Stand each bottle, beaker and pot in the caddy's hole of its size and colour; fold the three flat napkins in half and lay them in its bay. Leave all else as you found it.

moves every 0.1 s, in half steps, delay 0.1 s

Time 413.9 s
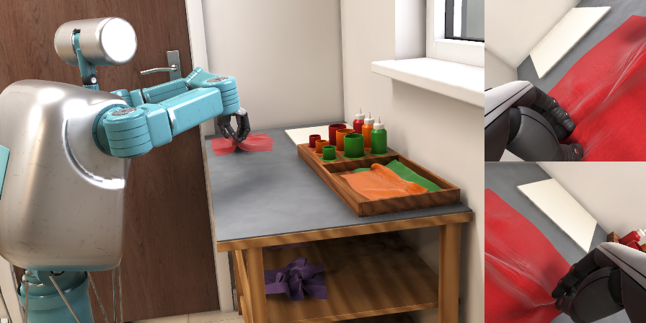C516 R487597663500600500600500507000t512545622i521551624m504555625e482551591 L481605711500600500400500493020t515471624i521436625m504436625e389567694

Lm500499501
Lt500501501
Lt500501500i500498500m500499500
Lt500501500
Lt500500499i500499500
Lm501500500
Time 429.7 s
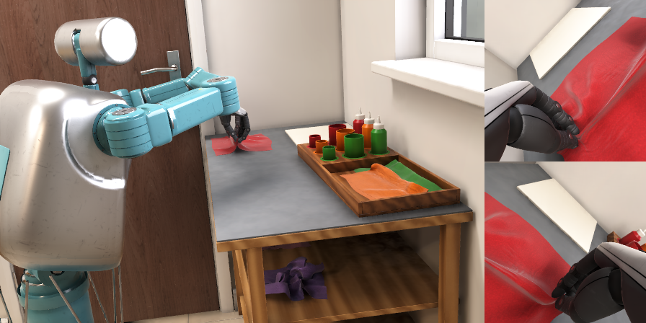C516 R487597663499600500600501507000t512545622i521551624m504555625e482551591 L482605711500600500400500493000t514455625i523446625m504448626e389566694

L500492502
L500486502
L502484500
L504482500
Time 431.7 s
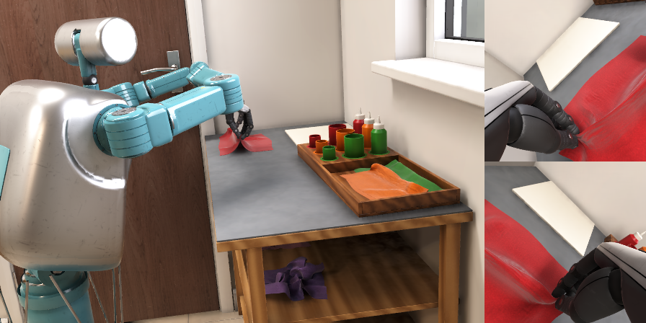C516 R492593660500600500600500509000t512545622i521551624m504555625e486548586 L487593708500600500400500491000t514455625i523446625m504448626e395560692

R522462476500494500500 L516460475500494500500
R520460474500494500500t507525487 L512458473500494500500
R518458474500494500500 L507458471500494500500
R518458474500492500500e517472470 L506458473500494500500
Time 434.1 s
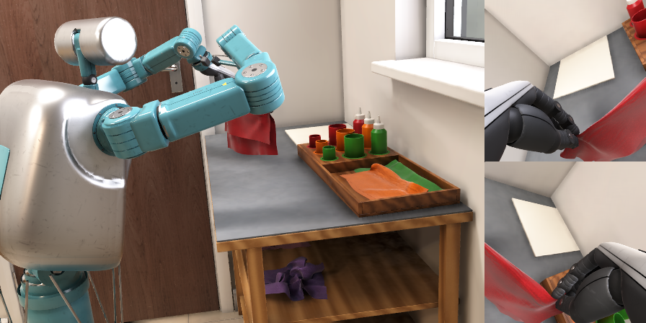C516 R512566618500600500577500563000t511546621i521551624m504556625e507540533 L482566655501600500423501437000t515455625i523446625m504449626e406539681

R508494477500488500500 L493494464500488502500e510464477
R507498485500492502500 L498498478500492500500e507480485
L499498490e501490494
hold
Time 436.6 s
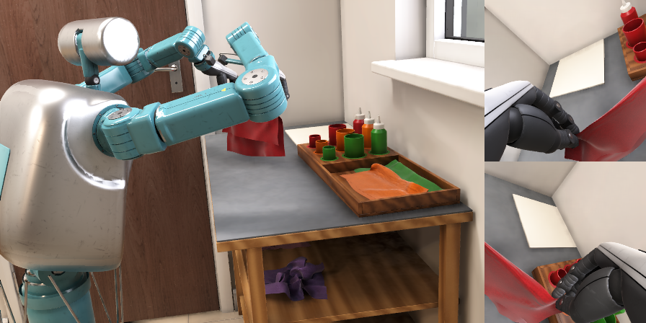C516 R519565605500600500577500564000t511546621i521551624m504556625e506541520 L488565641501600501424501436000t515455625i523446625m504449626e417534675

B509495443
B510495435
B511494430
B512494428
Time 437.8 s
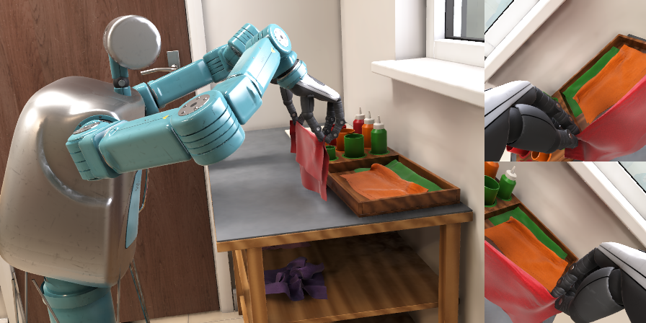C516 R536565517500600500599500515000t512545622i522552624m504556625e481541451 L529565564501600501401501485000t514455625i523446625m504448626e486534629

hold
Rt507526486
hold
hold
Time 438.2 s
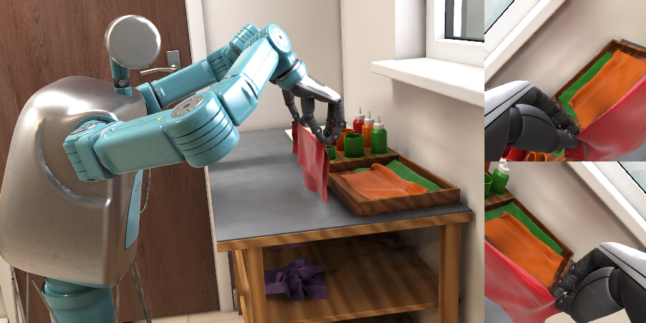C516 R536565516500600500599500515000t512545622i522552624m503556625e481541450 L529565563501600500401501485000t514455625i523446625m504448626e486534629

hold
hold
hold
hold
hold
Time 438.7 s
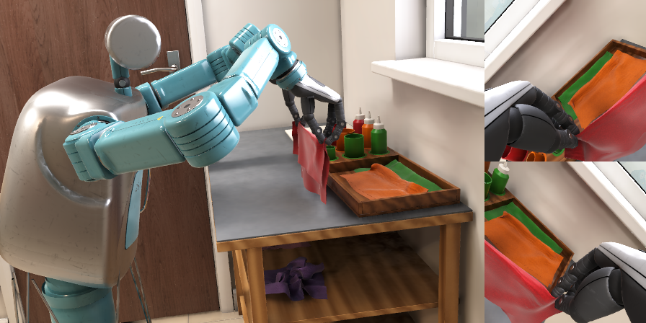C516 R536565516500600500599500515000t512545622i522552624m503556625e481541450 L529565563501600500401501485000t514455625i523446625m504448626e486534629

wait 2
R504498500 L504498500
R508496501 L508496501
R514492503 L514492503
R518488502 L518488502
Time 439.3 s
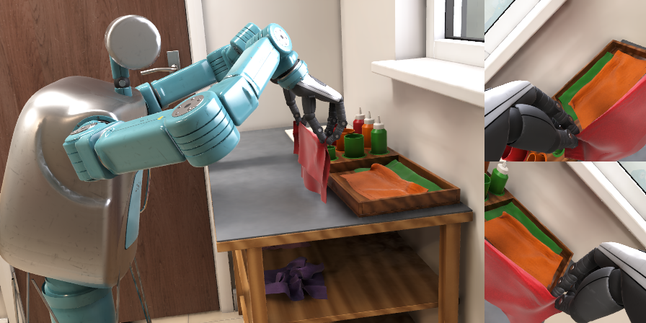C516 R537565516499600500599501514000t512545622i522552624m503556625e481541451 L530565563501600500401501485000t514455625i523446625m504448626e486534628

R522486502 L522486504
R522488502 L524486504
R524490504 L526488504
R526490504 L526492504
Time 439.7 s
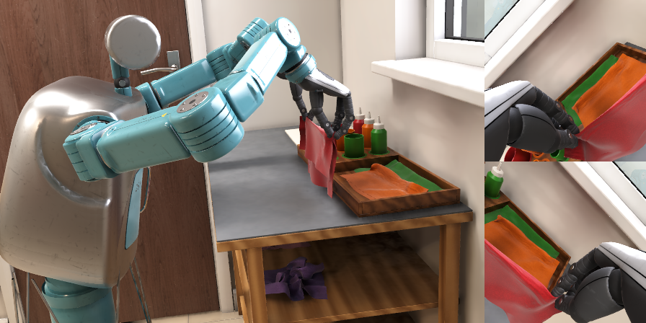C516 R543562517499600500599501515000t512545622i522552624m503556625e483540454 L536562564500600500401500485000t514455625i523446625m504448626e486533627

R526494504500500498500 L526496504500500500500
R526498504 L526498504
R528502503 L528500503
R528502503 L528502503
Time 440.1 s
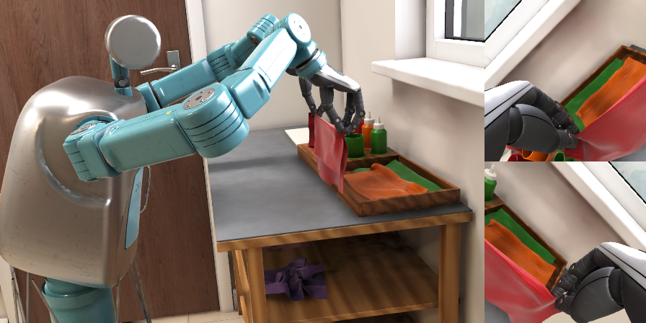C516 R548561517500600500599500515000t512545622i522552624m503556625e486539457 L541561564500600500401500485000t514455625i523446625m504448626e487533625

R526504504 L526504504
R524506504 L524506504
R520512504 L520512504
R518518502 L518518502
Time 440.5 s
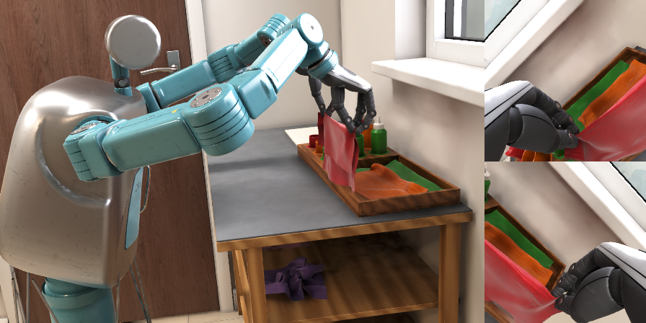C516 R553562518500600500599500515000t512545622i522552624m503556625e488540460 L546562565500600500401500485000t514455625i523446625m504448626e487535623

R514522501 L514522501
R512524501 L512524501
R510526503 L510524503
R510524503e502504502 L512524503
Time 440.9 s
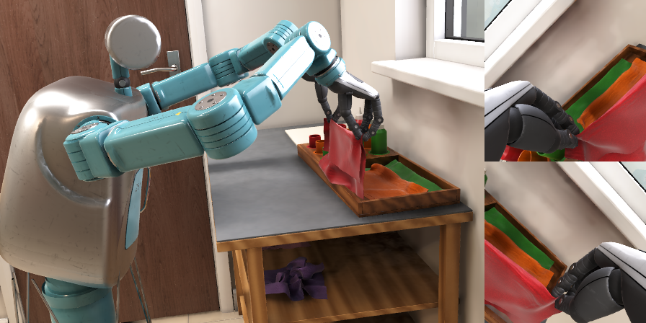C516 R556567518500600500599500515000t512545622i522552624m503556625e489543461 L549567566500600500401500485000t514455625i523446625m504448626e488537623

R514522503 L514522503
R516520501 L516522501
R520522502 L518522502
R520520502 L520520502
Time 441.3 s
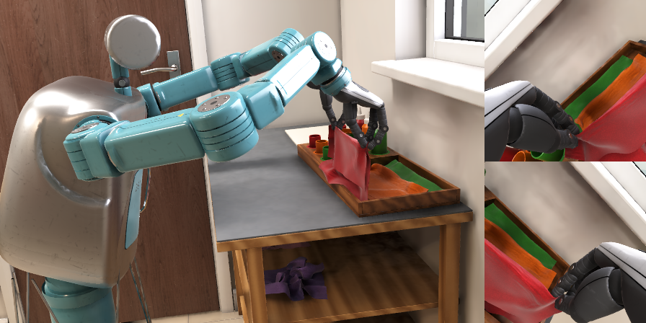C516 R559572519500600500599500515000t512545622i522552624m503556625e489544462 L553572566500600500401500485000t514455625i523446625m504448626e489540623

R520518502 L520518502
R518516502 L518516502e501502494
R514514503 L514512503
R508508501 L508508501
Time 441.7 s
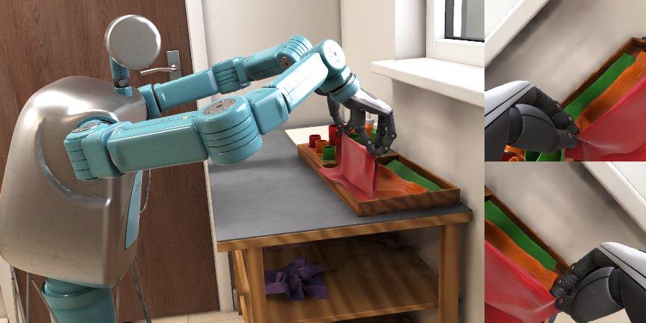C516 R563575519500600500599500515000t512545622i522552624m503556625e491546464 L557575567500600500401500485000t514455625i523446625m504448626e489541621

L504504500
R502502500
hold
R500500500
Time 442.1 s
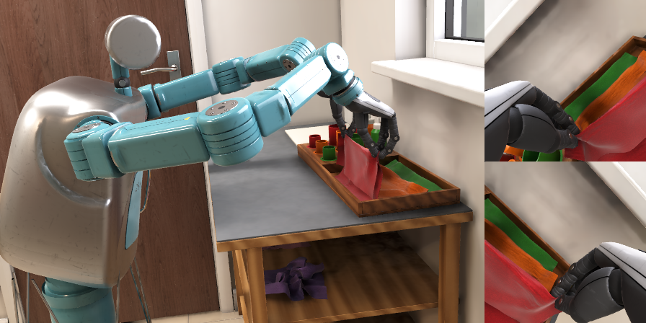C516 R564576520500600500599500515000t512545622i522552624m503556625e491546465 L557576567500600500401500485000t514455625i523446625m504448626e489542621

hold
hold
hold
hold
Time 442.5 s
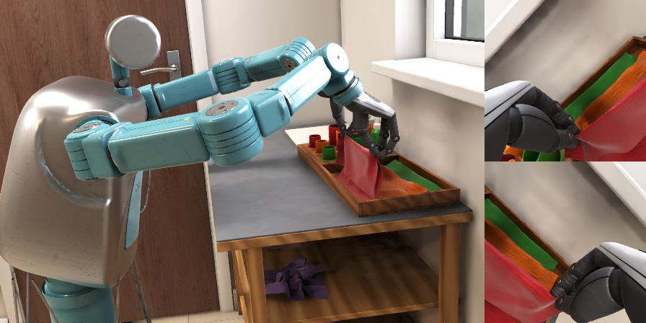C516 R564576520500600500599500515000t512545622i522552624m503556625e491546464 L557576567500600500401500485000t514455625i523446625m504448626e489542621

R498500500 L498500500
R496500498 L494500499
R492500497 L490500497
R488500495 L486500495
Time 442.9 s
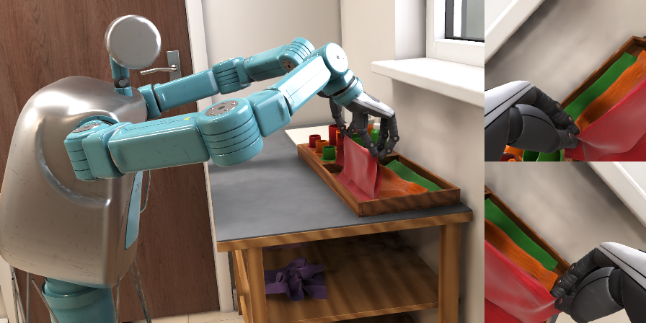C516 R563576519500600500599500515000t512545622i522552624m503556625e491546464 L556576566500600500401500485000t514455625i523446625m504448626e489542622

R486500495 L483500493
R486500495 L481500494
R485500493 L481502494
R483500493500502502500 L481502494498502502500
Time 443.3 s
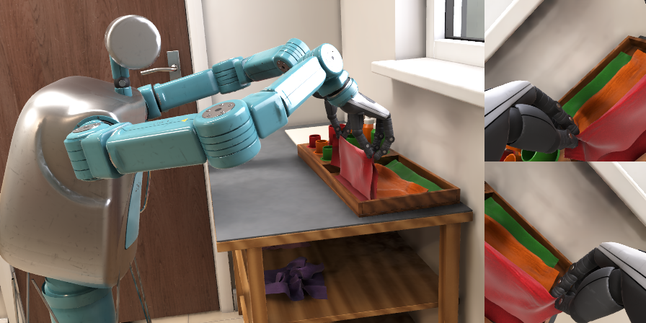C516 R561576518500600500599500515000t512545622i522552624m503556625e489546461 L553576565501600500401501485000t514455625i523446625m504448626e489542623

R485500493 L482500496
R486500495 L484500495
R490500497 L488500495
R494500499 L494500497
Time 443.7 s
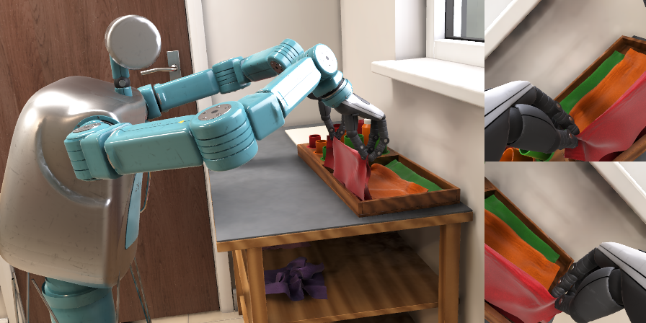C516 R557576517500600500599500514000t512545622i522552624m503556625e488547459 L549576564500600499401500486000t514455625i523446625m504448626e489542624

hold
L498500500
hold
L500500500
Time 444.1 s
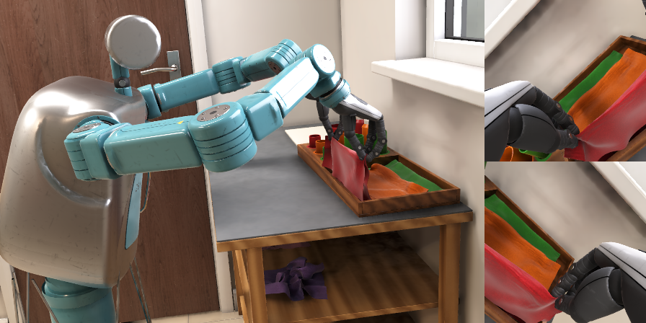C516 R557576517499600500599501514000t512545622i522552624m503556625e488547459 L549576564500600499401500486000t514455625i523446625m504448626e489542624

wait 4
R500502500 L500502500
R502506500 L502506500
R504510500 L504512500502500500500
R506514499500498498500 L506514501
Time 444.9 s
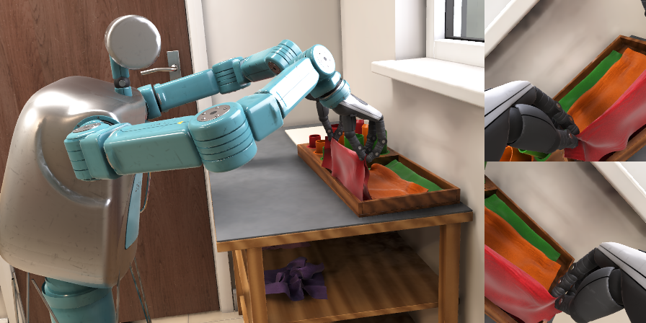C516 R557577517499600500599501514000t512545622i522552624m503556625e488547459 L549578564500600500401500486000t514455625i523446625m504448626e489542624

R508516501 L508516501
R510518501 L510516501
R512516501 L512516501
R512514501 L514514503
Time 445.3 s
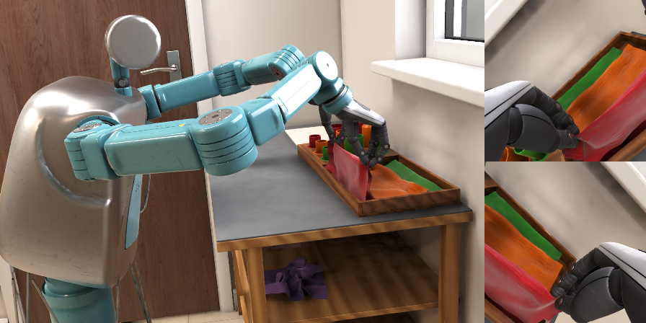C516 R559581517500600500599500515000t512545622i522552624m503556625e489549459 L551581564500600500401500486000t514455625i523446625m504448626e490544623

R512514503 L514514503
R514516501 L514514503
R514514501 L514514501
R514514503e503498506 L512514501
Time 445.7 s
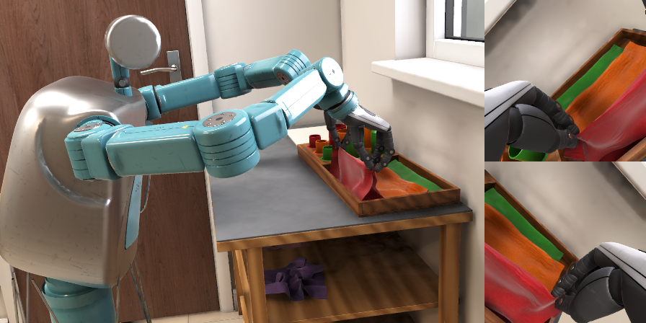C516 R562584517500600500599500515000t512545622i522552624m503556625e490550461 L554584565500600500401500486000t514455625i523446625m504448626e490546622

R514512503 L512514503
R514512503 L514514503
R514514501 L514512501
R514514501 L514512503
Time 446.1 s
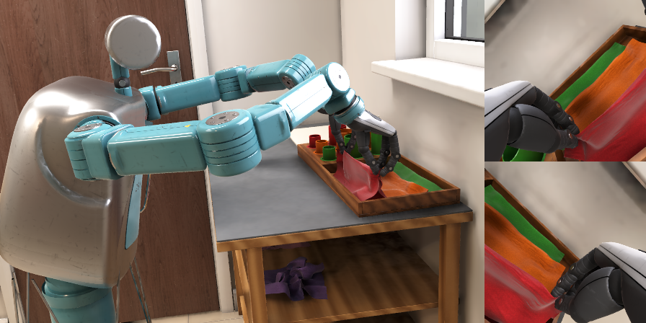C516 R565586518500600500599500515000t512545622i522552624m503556625e491551463 L557586565499600500401500486000t514455625i523446625m504448626e491548621

R514512503 L514512503
R514510503 L514512503
R510508501 L510510501
R506506501 L506506501
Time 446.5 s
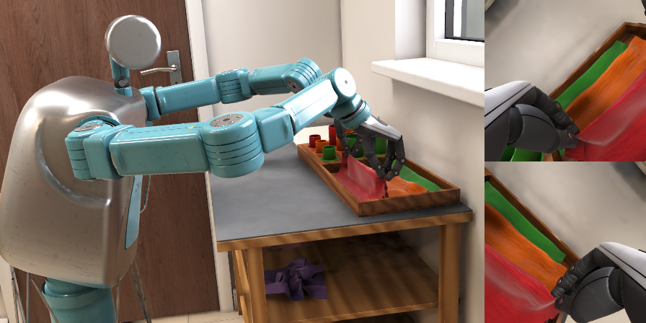C516 R568589518500600500599500515000t512545622i522552624m503556625e492552464 L560589566500600500401500486000t514455625i523446625m504448626e491549620

hold
hold
hold
hold
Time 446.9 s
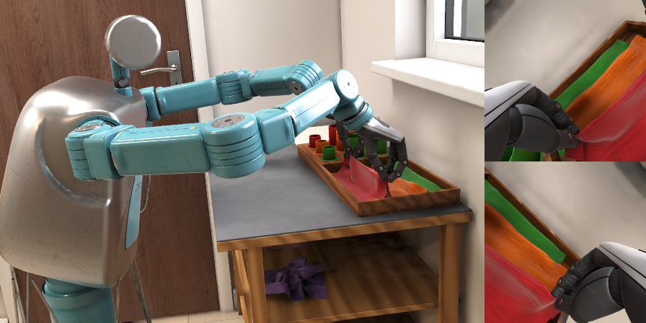C516 R568589519500600500599500515000t512545622i522552624m503556625e492552465 L560590566500600500401500486000t514455625i523446625m504448626e491549620

hold
R502502500 L502500500
R504504500 L504502500
R506506501 L508506501
R510508501 L512510503500498498500e500498496
R512512503 L514512503
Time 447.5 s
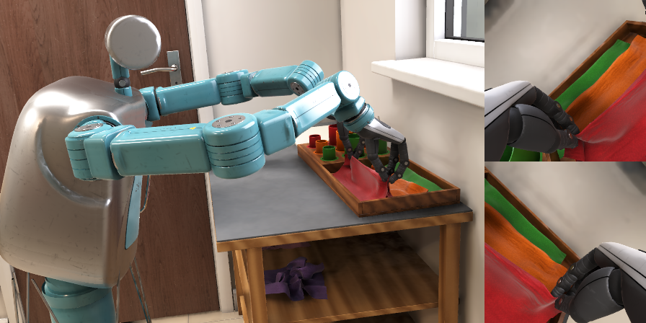C516 R569590519500600500599500515000t512545622i522552624m503556625e492553466 L561590566500600500401500486000t514455625i523446625m504448626e491550619

R512512501 L514510501
R510512501 L514510503
R510512501 L514510503
R512512503 L514512503
